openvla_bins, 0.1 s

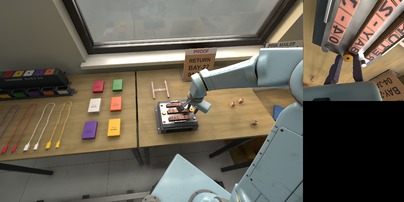R 198 36 637, 0 56 83, -76 -54 37, 27. Base. Camera 628, 0 -57 -82

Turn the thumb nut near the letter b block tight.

130 128 128 128 147 156 65 128 128 128
